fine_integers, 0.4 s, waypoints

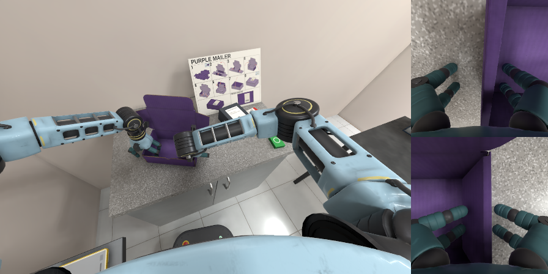R 466 -18 25, 44 -12 -89, -26 -97 0, 35, tips 19 -23 109, 19 28 112, -19 28 112, -19 -30 114. L 495 197 15, 1 4 -100, -24 -97 -4, 68, tips 19 43 127, 19 -42 127, -19 -42 127, -19 43 127. Base. Camera 124 -11 565, 60 -10 -79, -16 -99 0
46577,-1795,2481,29676,-3926,7127,3480,1853,-2317,10914,1857,2783,11235,-1857,2816,11239,-1857,-3009,11403,49529,19717,1477,-30806,3804,-105,6840,1858,4254,12701,1857,-4205,12721,-1857,-4234,12726,-1857,4265,12701,0,0,0

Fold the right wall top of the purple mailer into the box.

47215,-2783,1893,29276,-3825,8156,2792,1853,-1726,10815,1857,2552,11139,-1857,2621,11192,-1857,-2653,11299,49495,19826,458,-30450,3787,-131,7180,1858,4568,12734,1857,-4183,12721,-1857,-4263,12707,-1857,4232,12871,6,-9,-6
